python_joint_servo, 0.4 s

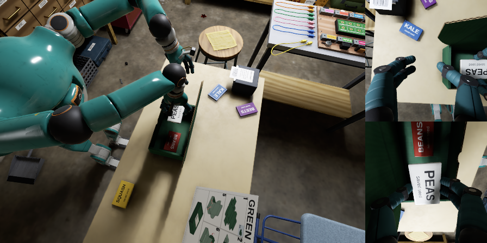R joints 136 21 -103 54 -58 80 55, 577 70 118, 0 1 -100, -100 0 0, 53, tips 0 -35 145, 12 35 147, -12 35 146. L joints 106 75 -60 107 -101 85 -35, 590 223 171, 43 -2 -90, -4 -100 0, 43, tips 0 31 146, 12 -29 147, -12 -29 147. Torso joints 386. Base. Camera 680 -261 769, -9 41 -91, 97 23 0
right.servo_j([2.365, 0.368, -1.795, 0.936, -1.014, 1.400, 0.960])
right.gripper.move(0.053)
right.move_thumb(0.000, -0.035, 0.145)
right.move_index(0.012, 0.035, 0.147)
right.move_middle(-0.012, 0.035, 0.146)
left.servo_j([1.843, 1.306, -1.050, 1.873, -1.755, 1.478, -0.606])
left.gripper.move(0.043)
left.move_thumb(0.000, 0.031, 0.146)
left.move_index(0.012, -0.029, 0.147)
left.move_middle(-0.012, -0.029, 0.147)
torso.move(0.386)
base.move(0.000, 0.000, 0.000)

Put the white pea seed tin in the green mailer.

right.servo_j([2.336, 0.364, -1.805, 0.956, -1.031, 1.361, 0.973])
right.gripper.move(0.039)
right.move_thumb(0.000, -0.017, 0.141)
right.move_index(0.012, 0.021, 0.144)
right.move_middle(-0.012, 0.020, 0.143)
left.gripper.move(0.042)
